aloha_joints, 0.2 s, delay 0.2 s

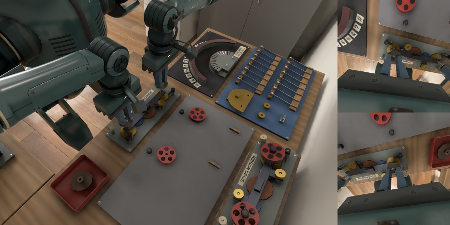R joints 114 33 -104 124 -73 78 -93, 333 -89 77, -1 0 -100, 0 -100 0, 15. L joints 94 32 -82 122 98 -97 91, 335 79 81, -1 1 -100, 0 -100 -1, 15. Torso joints 266. Base. Camera 604 -290 550, -31 49 -81, 82 57 2
[1.634, 0.556, -1.439, 2.136, 1.715, -1.687, 1.587, 0.13, 1.996, 0.578, -1.823, 2.166, -1.273, 1.369, -1.629, 0.13, 0.266, 0.000, 0.000, 0.000]

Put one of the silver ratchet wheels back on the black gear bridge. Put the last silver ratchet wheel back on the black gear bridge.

[1.628, 0.560, -1.443, 2.139, 1.708, -1.683, 1.586, 0.00, 1.992, 0.578, -1.825, 2.167, -1.277, 1.365, -1.628, 0.00, 0.266, 0.000, 0.000, 0.000]
